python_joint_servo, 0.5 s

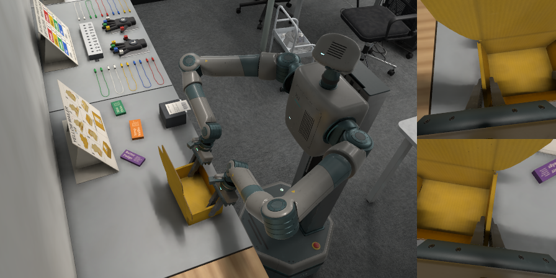R joints 81 35 -106 122 -131 76 -88, 562 -127 18, 38 3 -92, 7 -100 0, 12. L joints 95 27 -120 124 54 -70 112, 553 103 42, 38 0 -92, 7 -100 3, 19. Torso joints 718. Base. Camera 916 844 1427, -27 -60 -75, -93 37 4
right.servo_j([1.420, 0.610, -1.858, 2.135, -2.290, 1.320, -1.531])
right.gripper.move(0.012)
left.servo_j([1.656, 0.464, -2.090, 2.160, 0.938, -1.224, 1.958])
left.gripper.move(0.019)
torso.move(0.718)
base.move(0.000, 0.000, 0.000)

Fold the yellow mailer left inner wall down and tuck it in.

right.servo_j([1.409, 0.606, -1.866, 2.119, -2.295, 1.310, -1.537])
left.servo_j([1.663, 0.455, -2.092, 2.147, 0.966, -1.232, 1.932])
left.gripper.move(0.008)
